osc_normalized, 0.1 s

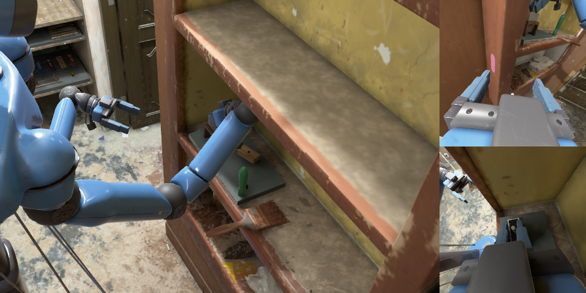R 612 76 1291, -1 75 -66, 100 1 0, 19. L 412 326 1164, 73 -65 -24, -67 -75 0, 94. Base. Camera 54 -920 2235, 37 63 -68, 88 -47 4

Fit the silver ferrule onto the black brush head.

[0.000, 0.000, 0.000, 0.000, 0.000, 0.000, 0.61, 0.000, 0.000, 0.000, 0.000, 0.000, 0.000, -1.00, 0.000, 0.000, 0.000]
